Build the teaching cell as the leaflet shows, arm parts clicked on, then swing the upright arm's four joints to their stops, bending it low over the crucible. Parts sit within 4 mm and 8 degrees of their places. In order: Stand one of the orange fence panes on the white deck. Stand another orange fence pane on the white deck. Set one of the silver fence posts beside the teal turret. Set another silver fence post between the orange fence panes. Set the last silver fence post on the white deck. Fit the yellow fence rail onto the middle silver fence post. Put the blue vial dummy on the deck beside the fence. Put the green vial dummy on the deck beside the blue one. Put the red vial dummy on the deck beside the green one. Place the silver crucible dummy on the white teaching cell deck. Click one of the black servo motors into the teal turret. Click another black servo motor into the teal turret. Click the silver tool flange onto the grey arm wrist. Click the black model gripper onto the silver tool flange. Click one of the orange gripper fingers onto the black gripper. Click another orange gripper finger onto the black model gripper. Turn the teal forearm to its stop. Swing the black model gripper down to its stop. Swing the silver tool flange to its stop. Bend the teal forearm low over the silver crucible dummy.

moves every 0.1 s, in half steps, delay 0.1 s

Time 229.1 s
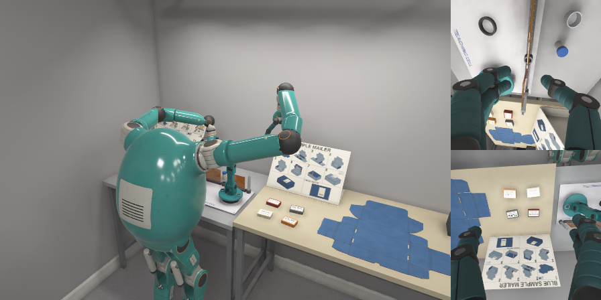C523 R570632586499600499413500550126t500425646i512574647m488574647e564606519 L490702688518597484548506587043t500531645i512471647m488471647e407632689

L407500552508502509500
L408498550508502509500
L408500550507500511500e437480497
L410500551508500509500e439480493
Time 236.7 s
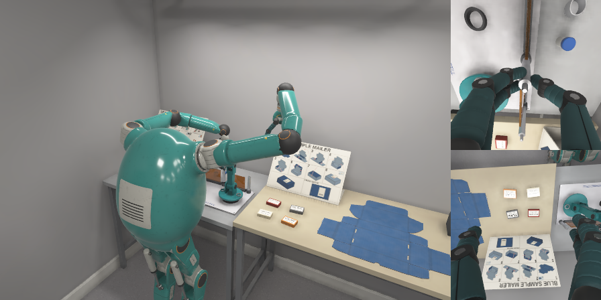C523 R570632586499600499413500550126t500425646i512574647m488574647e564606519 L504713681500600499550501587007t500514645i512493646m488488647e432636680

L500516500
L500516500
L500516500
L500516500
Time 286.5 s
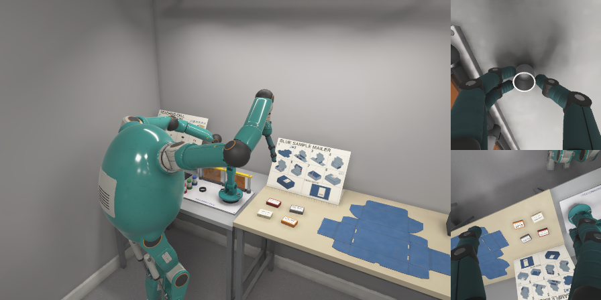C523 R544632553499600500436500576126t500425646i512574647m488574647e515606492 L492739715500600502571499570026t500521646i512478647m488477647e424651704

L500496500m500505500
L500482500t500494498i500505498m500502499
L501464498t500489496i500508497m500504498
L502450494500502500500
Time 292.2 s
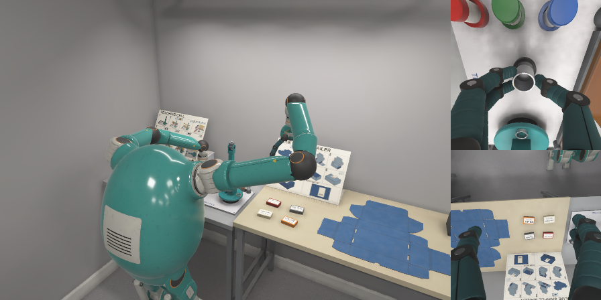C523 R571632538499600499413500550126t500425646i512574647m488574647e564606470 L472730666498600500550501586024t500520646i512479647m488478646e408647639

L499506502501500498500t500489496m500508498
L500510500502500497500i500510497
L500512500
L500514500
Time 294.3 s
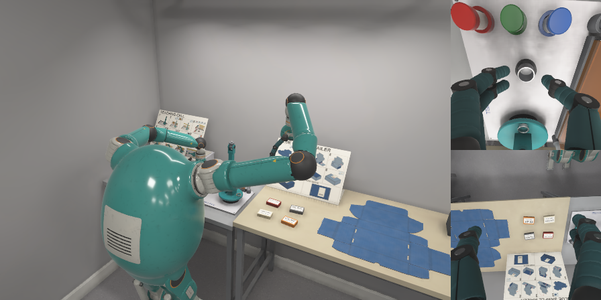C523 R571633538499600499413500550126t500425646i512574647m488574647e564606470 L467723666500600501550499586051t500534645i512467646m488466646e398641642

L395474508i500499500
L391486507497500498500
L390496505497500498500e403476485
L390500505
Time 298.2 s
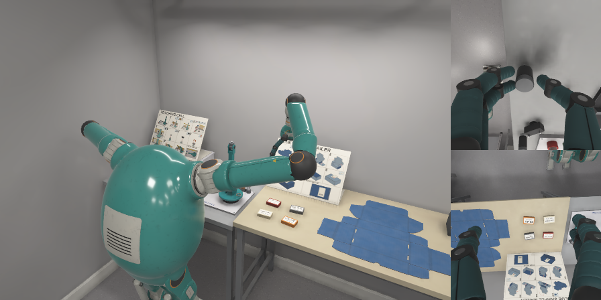C523 R571632538499600499413500550126t500425646i512574647m488574647e564606470 L371737670509599495550500586028t500523645i512477646m488480647e339632622

Lt500496500i500504500m500505500
Lt500496500i500504500m500505500
Lt500496500i500504500m500505500
Lt500501500i500504500m500500499
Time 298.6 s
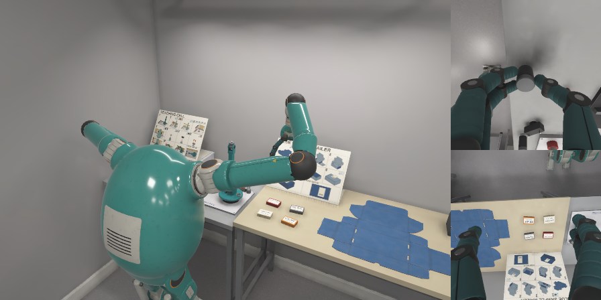C523 R571633538499600499413500550126t500425646i512574647m488574647e564606470 L371737670509599495550500586021t500520645i512481646m488483647e339632622

Li500504500m500500499
Lt500498499i500501500m500503499
Lt500488496i500505498m500509497
L500494500t500482494i500509497m500513496
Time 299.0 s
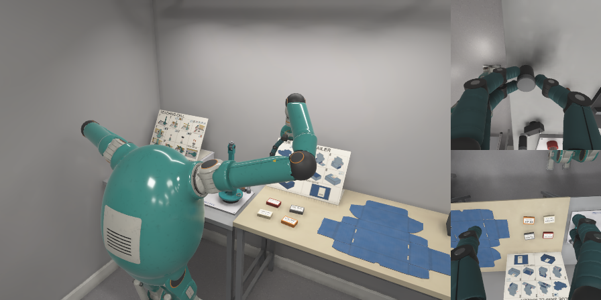C523 R571633538499600499413500550126t500425646i512574647m488574647e564606470 L371737670509599495550500586019t500520645i512484646m488484646e339632622

L502476501t500484494i500510496
L509460505m500513496
L526456512500502500500t500487495m500513495
L544460521500504500500
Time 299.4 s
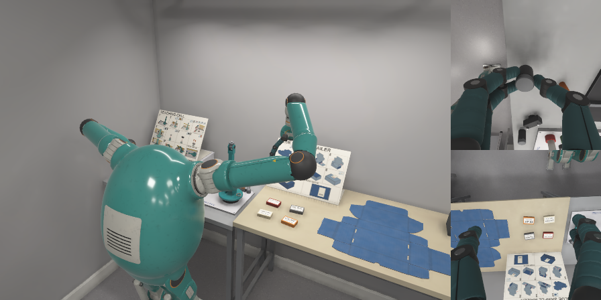C523 R571632537499600499413500550126t500425646i512574647m488574647e564606470 L373730671509599495551499586017t500518645i512484646m488484647e338629621

L564464532499506502500
L579466538499506502500
L588470540500506500500
L588472543500506500500
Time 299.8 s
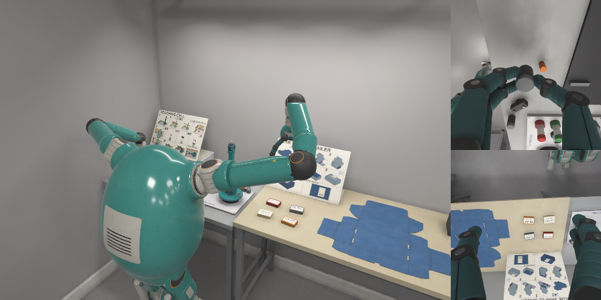C523 R571633538499600499413500550126t500425646i512574647m488574647e564606470 L389723679508600495554500584017t500518645i512484646m488485646e347631628

L588472543499506502500
L587474542500506500500
L582476538500504500500e570506531
L571478532500504500500
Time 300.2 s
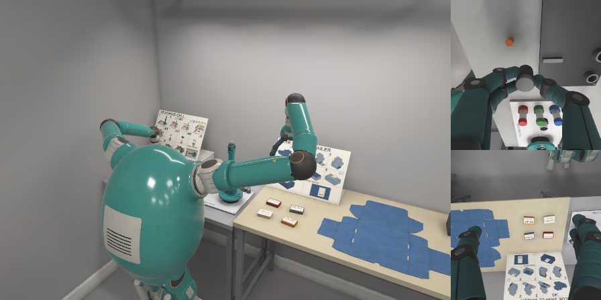C523 R571632538499600499413500550126t500425646i512574647m488574647e564606470 L408718688508599494557501582017t500518645i512484646m488485646e361635636

L559480528
L546486523502504501500
L538490519
L532490514
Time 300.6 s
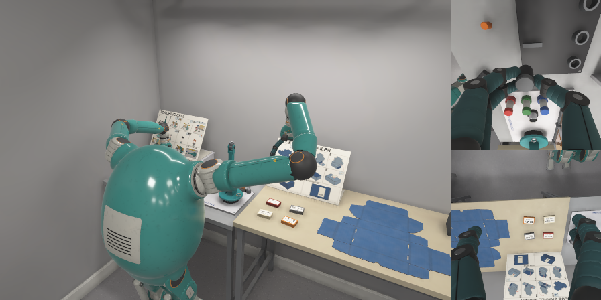C523 R571633538499600499413500550126t500425646i512574647m488574647e564606470 L419714694507600494560501580017t500518645i512484646m488485646e372636639

L517496508
hold
L500500500
hold
B500499500
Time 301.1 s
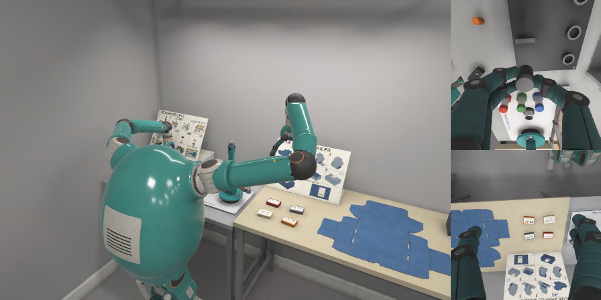C523 R571632538499600499413500550126t500425646i512574647m488574647e564606470 L421714695507600494560501580017t500518645i512484646m488485646e375636640

B500497500
B499494500
B499490500
B498486500
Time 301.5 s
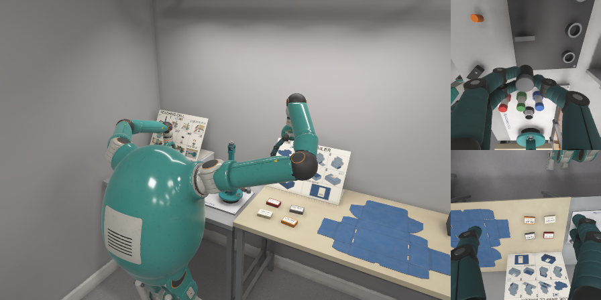C523 R572632537499600499413500550126t500425646i512574647m488574647e565606470 L422714694507600494560501580017t500518645i512484646m488485646e376636639

B498482500
B498479500
B498477500
B497474500
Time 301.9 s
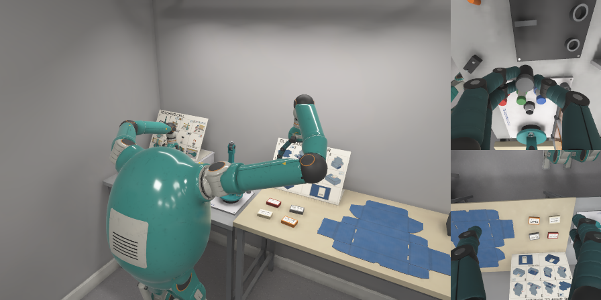C523 R580632531499600499413500550126t500425646i512574647m488574647e573606464 L430714688507600494560501580017t500518645i512484646m488485646e384636633

B497471500
B496468500
B496466500
B496465500
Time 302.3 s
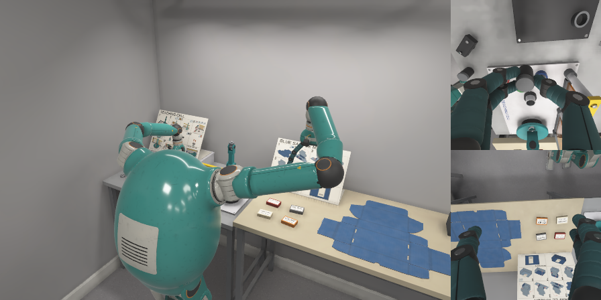C523 R589632524499600499413500550126t500425646i512574647m488574647e581606458 L439714681507600494560501580017t500518645i512484646m488485646e391636627

B496464500
L500500500498500499500 B496462500
B496461500
B496461499
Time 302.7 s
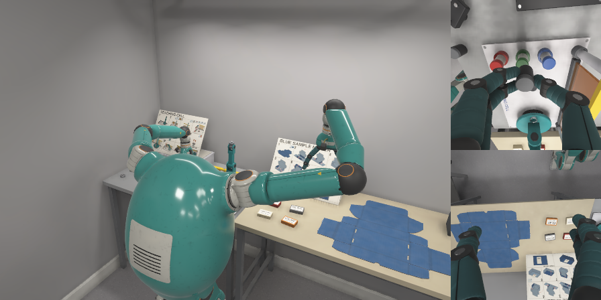C523 R604632513499600499413500550126t500425646i512574647m488574647e598606446 L454714670508599493560501580017t500518645i512484646m488485646e408636616

B496461499
B496462500
B496462500
B496463500
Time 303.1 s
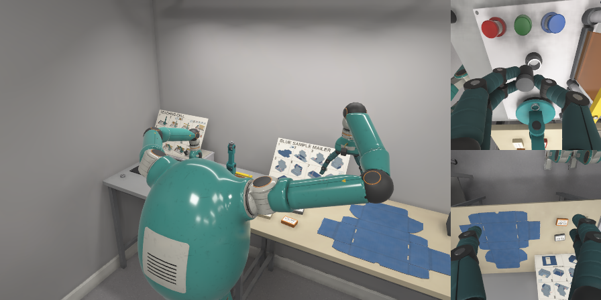C523 R617632503499600499413500550126t500425646i512574647m488574647e611606436 L468714660508599493560501580017t500518645i512484646m488485646e422636606

B496465500
B496467500
B496468500
B497470500
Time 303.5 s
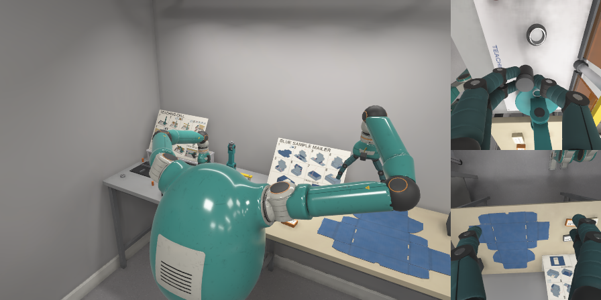C523 R628633495499600499413500550126t500425646i512574647m488574647e620606429 L479714653508600493560501580017t500518645i512484646m488485646e431636599

B497473500
Lm500514494 B498476500
B498480500
B498483500
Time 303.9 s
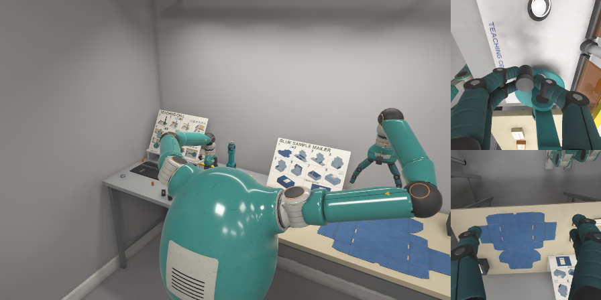C523 R637633489499600499413500550126t500425646i512574647m488574647e630606422 L488713646507600493560501580017t500518645i512484646m488485646e440636592

B498486499
B499489499
B499493500
hold
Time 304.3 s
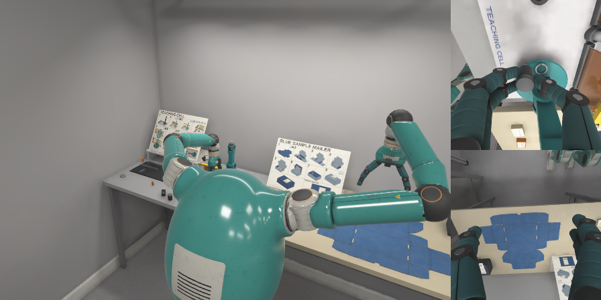C523 R642633485499600499413500550126t500425646i512574647m488574647e635606418 L493713642507600494560501580017t500518645i512484646m488485646e446636588

hold
hold
hold
hold
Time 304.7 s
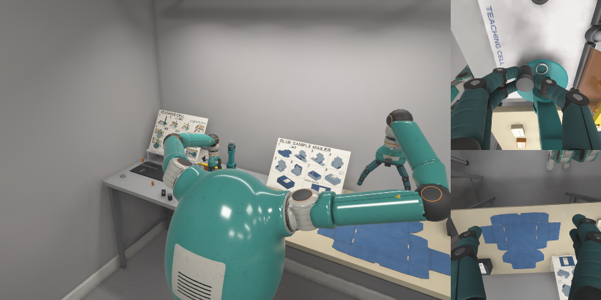C523 R642632485499600499413500550126t500425646i512574647m488574647e635606418 L492714643508599493560501580017t500518645i512484646m488485646e446636588

hold
hold
L517504508
L535508517500502500500
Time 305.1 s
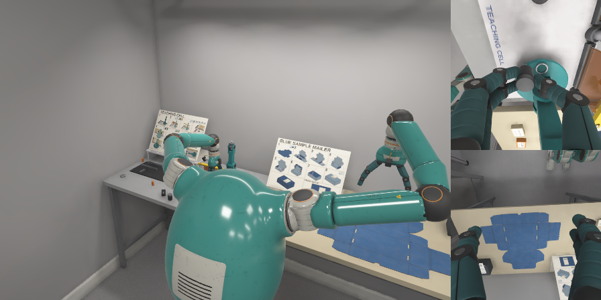C523 R642632485499600499413500550126t500425646i512574647m488574647e636606418 L494714643508599493560501580017t500518645i512484646m488485646e448637588

L542512520500504500500
L535516520
L521522512
L509526505
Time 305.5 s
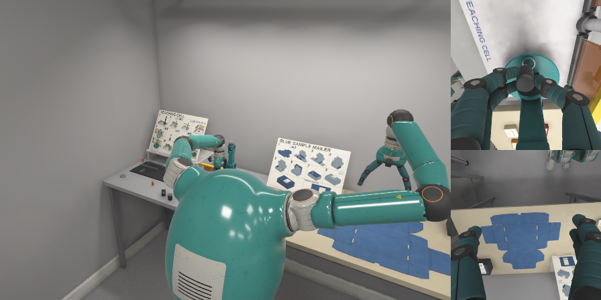C523 R642633485499600499413500550126t500425646i512574647m488574647e636606418 L501717647507599493561501579017t500518645i512484646m488485646e457640589

L503518502
hold
L500500500
hold
hold
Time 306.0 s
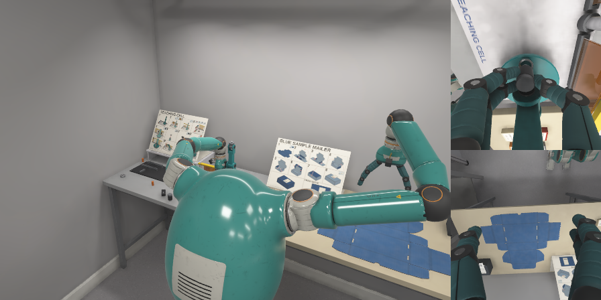C523 R642632485499600499413500550126t500425646i512574647m488574647e636606418 L501720647507600493561501579017t500518645i512484646m488485646e460643589

L500506500500502503500
L502510501502502504500
L502512501
L500512500502500501500
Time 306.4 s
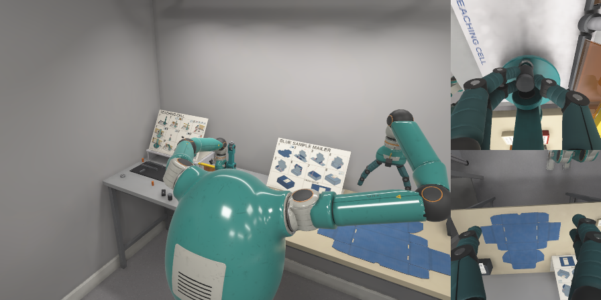C523 R642633485499600499413500550126t500425646i512574647m488574647e636606418 L501721647505600494562501579017t500518645i512484646m488485646e461643589

L500514500
L500514500
L500512500
L500510500
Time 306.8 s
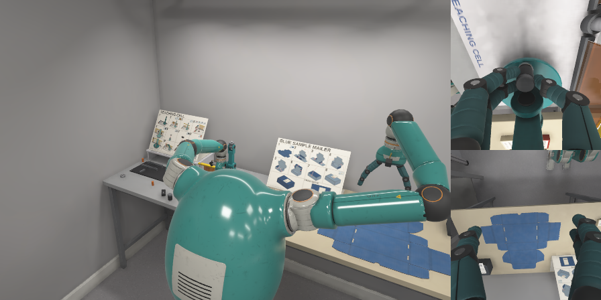C523 R642633485499600499413500550126t500425646i512574647m488574647e636606418 L501724647505600494562501579016t500518645i512484646m488485646e462645589

L500508500i500511496m500514494
Lt500484494i500512495m500516493
Lt500482493i500514495m500518493
Lt500481492i500515494m500518492
Li500514494
L498502499
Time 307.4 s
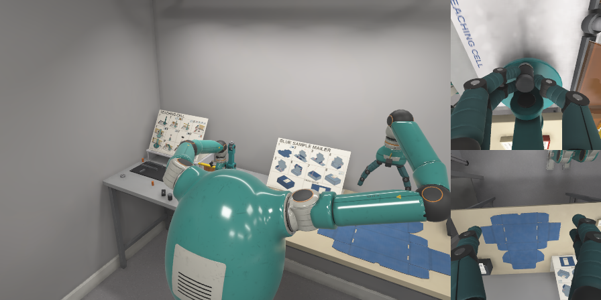C523 R642633485499600499413500550126t500425646i512574647m488574647e636606418 L502724647505600495562501578016t500518645i512485646m488485646e462645589

L498498499
L500498500
hold
Lt500487496i500510497m500514495
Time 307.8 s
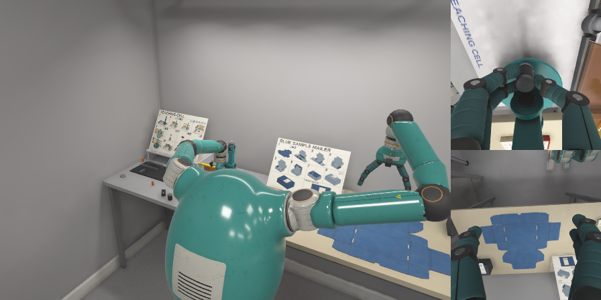C523 R642633485499600499413500550126t500425646i512574647m488574647e636606418 L501724647505600495562501578016t500518645i512485646m488485646e461645589

Li500509497
hold
Lt500487495
L499498502
hold
Lt500486494i500510496
Lt500484493i500512495m500516493
Lt500482492i500514494m500518492
Lt500481492m500519492
Lt500490496i500507497m500510496
L499500502t500501500i500500501m500500501
Lt500502500i500498500m500498500
L497498500t500503500i500497500m500497500
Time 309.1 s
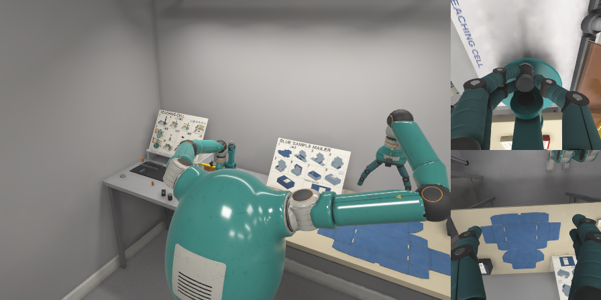C523 R642632485499600499413500550126t500425646i512574647m488574647e636606418 L501724647505600495562501578018t500518645i512484646m488484647e462645589

L497490500t500503500i500497499m500497499
L499478502t500508500i500492500m500491500
L495466504t500515500i500485500m500482499
L487456507t500513500m500485500
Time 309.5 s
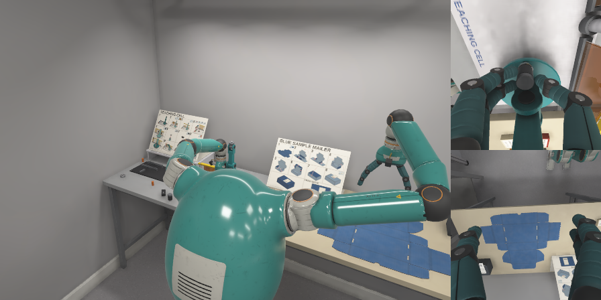C523 R642633485499600499413500550126t500425646i512574647m488574647e636606418 L501722648505600495562501579026t500523645i512480646m488480647e461643589

L477448513t500508500i500490500m500491500
L467446520
L459460517500504500500
L455484506500510500500
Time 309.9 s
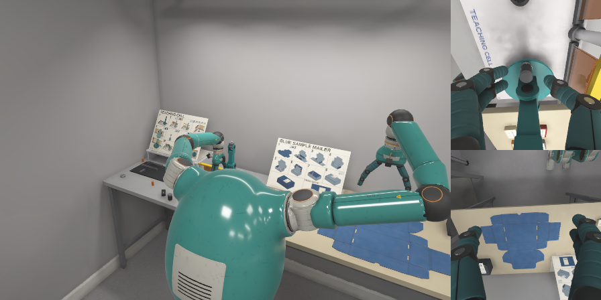C523 R642633485499600499413500550126t500425646i512574647m488574647e636606418 L495710651505600495562501578052t500535646i512466646m488466647e457637589

L448502492500518500500
L437510489498522499500
L425512490498528499500
L410514489498534499500
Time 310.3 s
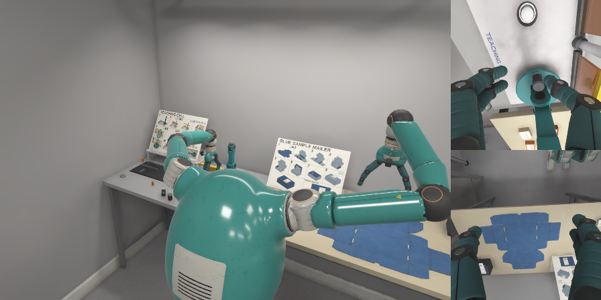C523 R642633485499600499413500550126t500425646i512574647m488574647e636606418 L483710649505600493572501569053t500535646i512466646m488466647e446637588

L401514487500536497500
L400516486500536497500
L400516486500536500500
L400516486500538500500
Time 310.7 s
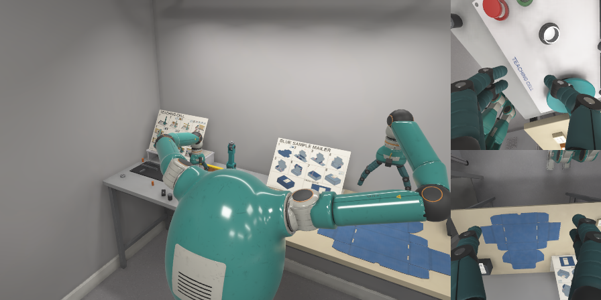C523 R642632485499600499413500550126t500425646i512574647m488574647e636606418 L462714646504600491588501547053t500535646i512466646m488466647e432636583

L400516486498538499500
L400516486498536499500
L404518487500534500500
L411522487500532500500
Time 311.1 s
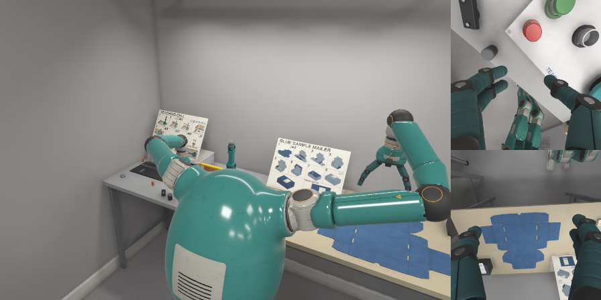C523 R642633485499600499413500550126t500425646i512574647m488574647e636606418 L440717643501599490598501522053t500535646i512466646m488466647e423637579

L429526490500528500500
L449528494500524500500
L470530497500516500500
L486532499
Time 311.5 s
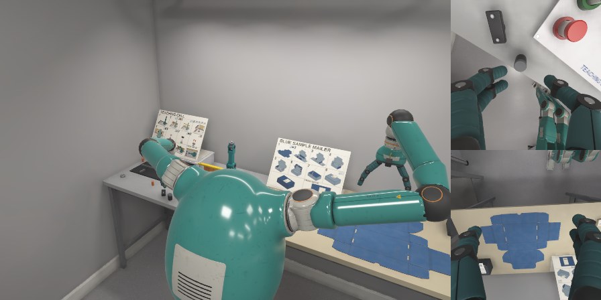C523 R642632485499600499413500550126t500425646i512574647m488574647e636606418 L427722641499599489600501503053t500535646i512466646m488466647e420639577

L496526499500502500500
L498512499
hold
hold
